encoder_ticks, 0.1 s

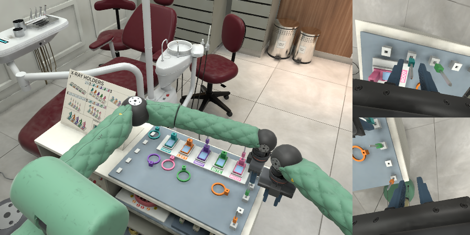R joints 117 68 -110 127 -80 88 -124, 599 -336 198, 0 0 -100, 2 -100 0, 26. L joints 93 3 -96 81 94 -84 -13, 763 -248 91, 0 0 -100, -100 1 0, 34. Torso joints 577. Base. Camera -75 -323 1055, 68 36 -64, 48 -88 1
3375,2821,801,3493,1142,3054,639,26,3110,2084,951,2974,3116,1094,1901,34,577,0,0,2048

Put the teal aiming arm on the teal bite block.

3378,2822,806,3493,1145,3059,639,26,3106,2083,940,2975,3112,1107,1904,34,571,0,0,2048
